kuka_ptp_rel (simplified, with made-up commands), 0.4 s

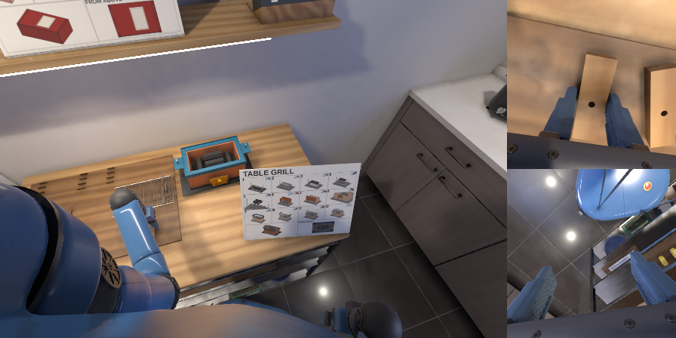R joints -1 -44 143 0 -99 1, 175 -214 989, 0 0 -100, 0 100 0, 94. L joints 48 3 92 0 -94 -17, 331 491 889, 0 0 -100, -50 86 0, 38. Torso joints 822. Base. Camera 101 17 1739, 57 14 -81, 24 -97 0

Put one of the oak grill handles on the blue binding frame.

L: GRIP(23.8)
